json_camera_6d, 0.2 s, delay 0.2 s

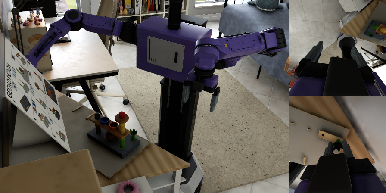R -572 35 1551, -5 91 41, -99 -10 9, 32. L 197 23 1118, -2 81 58, -86 -31 41, 94. Base. Camera 1006, 3 -83 -56
{"right": {"position": [-0.572, 0.035, 1.551], "rotation": [-0.120, 0.403, -0.907, -0.991, -0.099, 0.087], "gripper": 0.032}, "left": {"position": [0.197, 0.023, 1.118], "rotation": [-0.516, 0.489, -0.703, -0.856, -0.315, 0.410], "gripper": 0.094}, "base": [0.000, 0.000, 0.000]}

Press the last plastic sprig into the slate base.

{"right": {"position": [-0.526, 0.014, 1.530], "rotation": [-0.123, 0.406, -0.905, -0.991, -0.102, 0.089], "gripper": 0.031}, "left": {"position": [0.197, 0.024, 1.118], "rotation": [-0.516, 0.489, -0.703, -0.856, -0.315, 0.410], "gripper": 0.094}, "base": [0.000, 0.000, 0.000]}
